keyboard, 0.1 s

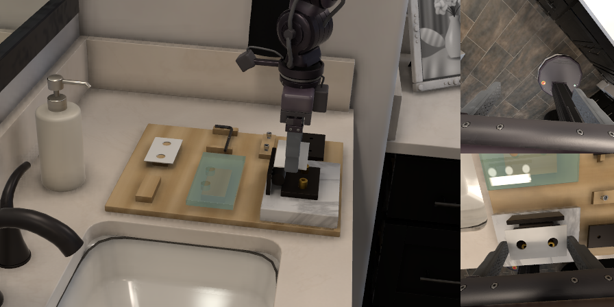R 124 597 1088, 0 100 0, 14 0 99, 89. L 409 347 397, 0 100 0, -51 0 86, 110. Base. Camera 697, 2 49 87, 100 -3 0

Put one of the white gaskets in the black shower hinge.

R> d6 f5 s1 x3
